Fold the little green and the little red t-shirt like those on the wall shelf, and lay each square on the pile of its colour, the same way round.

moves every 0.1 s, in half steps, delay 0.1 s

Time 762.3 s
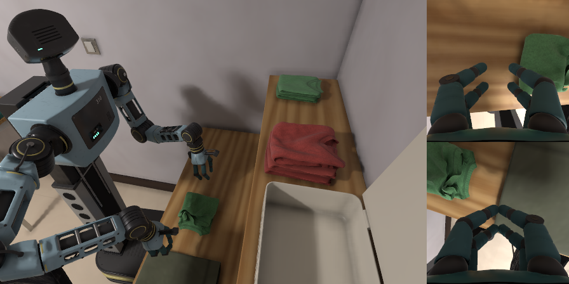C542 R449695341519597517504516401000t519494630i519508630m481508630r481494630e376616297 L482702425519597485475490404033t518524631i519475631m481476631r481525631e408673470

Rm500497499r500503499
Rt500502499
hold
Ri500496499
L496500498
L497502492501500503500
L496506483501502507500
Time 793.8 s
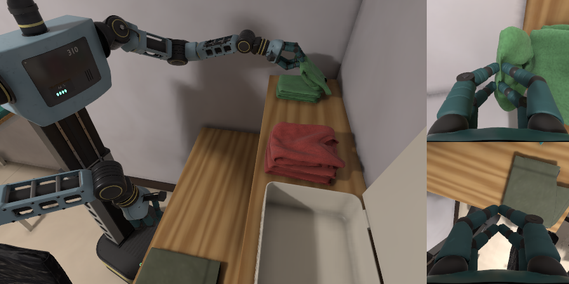C542 R449649341518597517504516401000t519495630i519508631m481507630r481494630e368579306 L579594473594525476475597506000t519512630i519496631m481492632r481507632e455597508

hold
L493500501
L488506503501500503500
L481512505502500505500
L476518505501500507500
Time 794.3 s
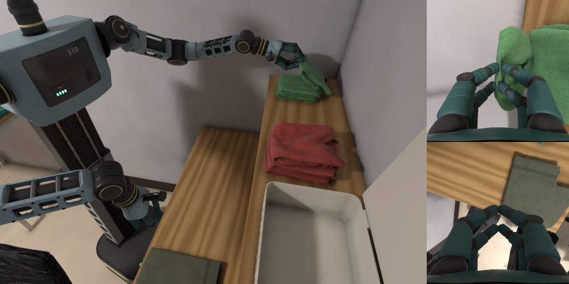C542 R449649341518597517504516401000t519495630i519508631m481507630r481494630e368579306 L578595474593527476474596506000t519512630i519496631m481492632r481507632e454597509

L474520504501500507500
L474522504501500507500
Ri500497498 L476522505503500508500
L477522503503500508500
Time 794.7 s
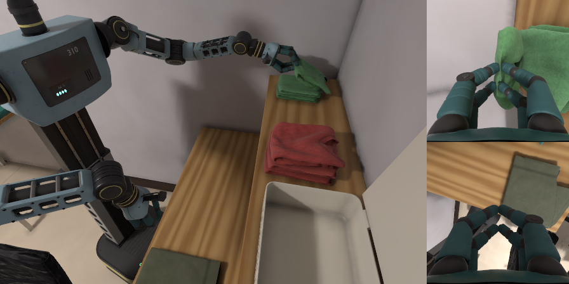C542 R449649341518597517504516401000t519495630i519508631m481507630r481494630e368579306 L574599475592531477470595507000t519512630i519496631m481492632r481507632e452598511

L477522503503500508500
Ri500497499 L479522504503500508500
L479522504502500510500
L481524505504502511500
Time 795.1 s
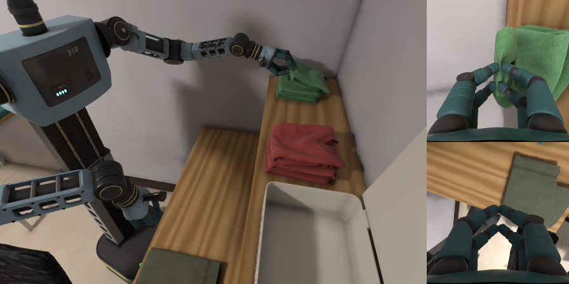C542 R449649341518597517504517401000t519495630i519508630m481507630r481494630e368579306 L571604475591536477465593508000t519512630i519496631m481492632r481507632e450598513

Rr500504499 L481522505503502512500
L481522503503500512500
L481520503503500512500
L484518502504500511500
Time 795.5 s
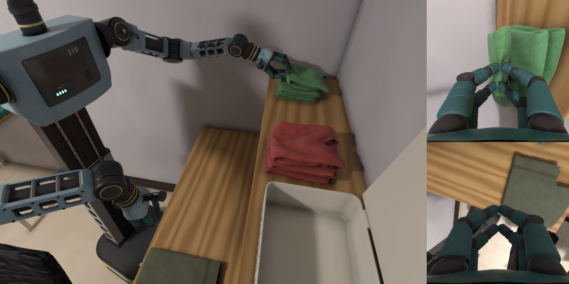C542 R449649341518597517504516401000t519495630i519508630m481507630r481494631e368579306 L569608476588542478459591510000t519512630i519496631m481492632r481507632e449597515

L486518503504500511500
L486518503502500510500
L488516503502500510500
L488512502501500507500
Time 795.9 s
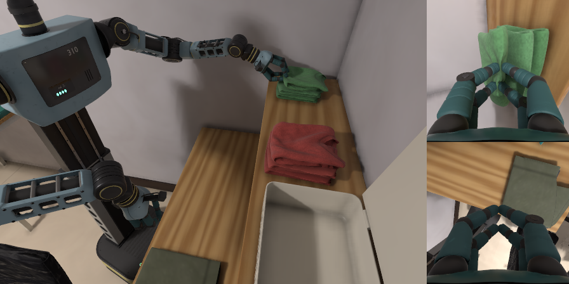C542 R449649341518597517504516401000t519495630i519508630m481507630r481494631e368579306 L567611476585548479454588512000t519512630i519496631m481492632r481507632e449597515

L491508500501500507500
hold
hold
hold
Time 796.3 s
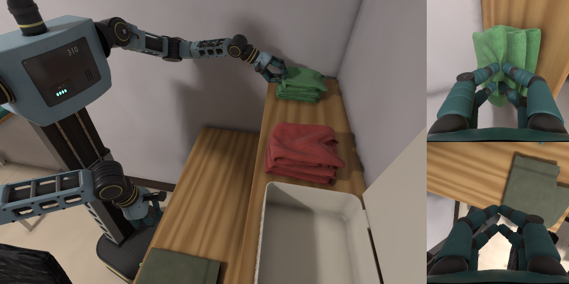C542 R449649341518597517504516401000t519495630i519508630m481507630r481494631e368579306 L566613477584550479451586512000t519512630i519496631m481492632r481507632e449596515

hold
hold
hold
Ri500496498 L497498501
hold
Rr500503498
Ri500496499
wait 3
L494498499
L491498500
L488498502
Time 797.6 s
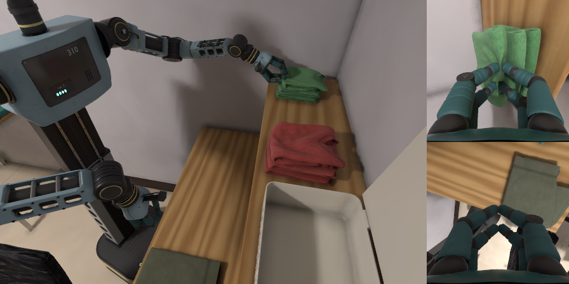C542 R449649341518597517504516401000t519495630i519507631m481507630r481494630e368579306 L566613477584550479451586512000t519512630i519496631m481492632r481507632e449596515

L486498503
L486498503
L486498503
L486498503
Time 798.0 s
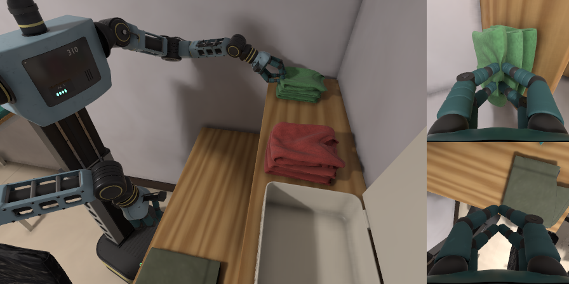C542 R449649341518597517504516401000t519495630i519507631m481507630r481494630e368579306 L564613477584550479451586512000t519512630i519496631m481492632r481507632e447596517

L486498503
L487498501
L488498502
Ri500497498
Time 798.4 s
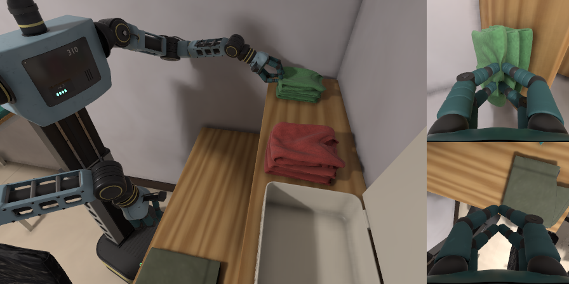C542 R449649341518597517504516401000t519495630i519507631m481507630r481494630e368579306 L563613477584550479451586512000t519512630i519496631m481492632r481507632e446596518

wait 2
Ri500497499
Lt499475486i500535471m500540469r500461470
Rr500504499 Lt499483491i500525481m500530479r500472480
L498494499t499497498i500502495m500506494r500495494
L498492499t499508501i500484500m500488499r500512499
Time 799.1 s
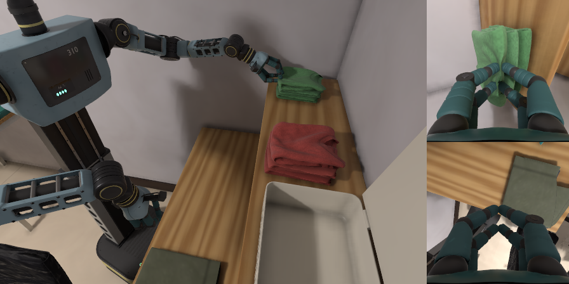C542 R449649341518597517504516401000t519495630i519508630m481507630r481494630e368579306 L563613478584550479451586512001t519512630i519494631m481492632r481508631e446596518

L501490498t499511501i500482500m500485499r500515500
Lt500512502i500481501m500484500r500516501
L501492498t500505501i500491501m500492501r500508501
L500492500t500501500i500498500m500498500r500502500
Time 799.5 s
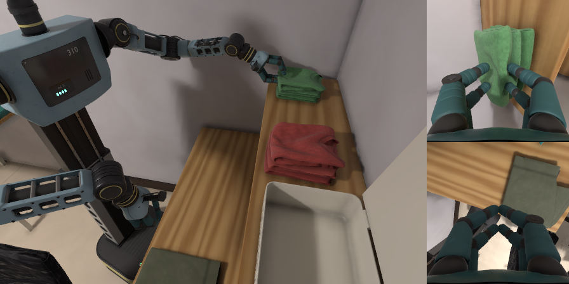C542 R449649341518597517504516401000t519495630i519508630m481507630r481494631e368579306 L563612477584550479451586512031t518524631i519476631m481477631r481523631e447596518

L500490500t500499500
L498492499t500499500
Lt500499500i500501500m500501500
L494496499
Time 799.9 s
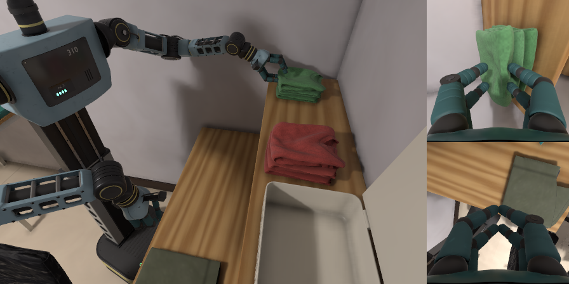C542 R449649341518597517504516401000t519495630i519508630m481507630r481494631e368579306 L564611477584550479451586512029t518523631i519477631m481477631r481523631e447596518

Ri500496498 L491496500501498498500
L484498502501496498500
L478498501501494498500
Ri500496499 L473498501498492499500
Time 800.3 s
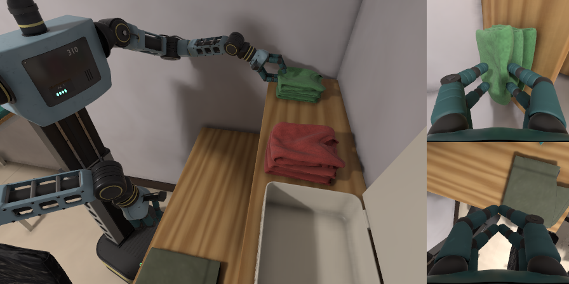C542 R449649341518597517504516401000t519495630i519508630m481507630r481494631e368579306 L562610478584550480451587511028t518522631i519478631m481478631r481523631e446596518

L471498502500490500500
L471498502500490500500
L473496501500490500500
L475496498499492502500
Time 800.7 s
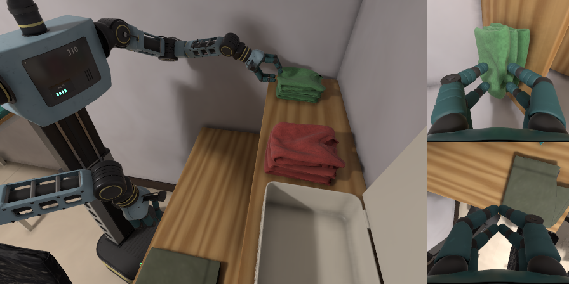C542 R449649341518597517504517401000t519495630i519507631m481507630r481494631e368579306 L558610478585550485451587508028t518522631i519478631m481478631r481523631e443598519

L476494496499492502500
Rr500503498 L476490494500492504500
L475486491500490504500
L479484489500492504500
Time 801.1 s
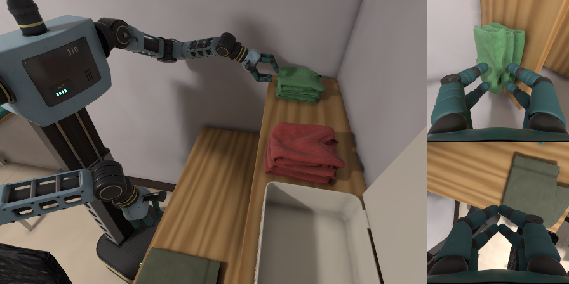C542 R449649341518597517504516401000t519494630i519507631m481507630r481494630e368579306 L554609477585552489449586506028t518522631i519478631m481478631r481523631e442599519

L481480488501492503500t500506500i500494500m500494500r500506500
L489476486503496503500t500516500i500484500m500484500r500516500
L494470484502498505500
L498464484502500505500r500510500
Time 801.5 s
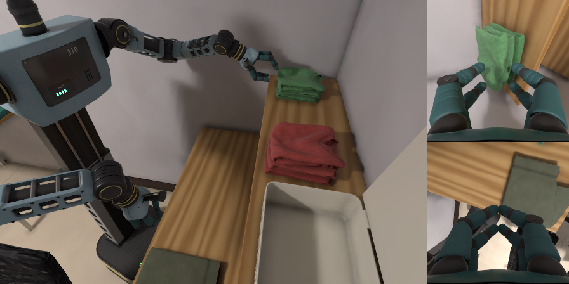C542 R449649341518597517504516401000t519494630i519507631m481507630r481494630e368579306 L552606475584554492447584505052t518535631i519466631m481467631r481534631e444599518

L498458484502500505500
Ri500497498 L500454485501502507500
L500450485501502507500
L500448485499504508500
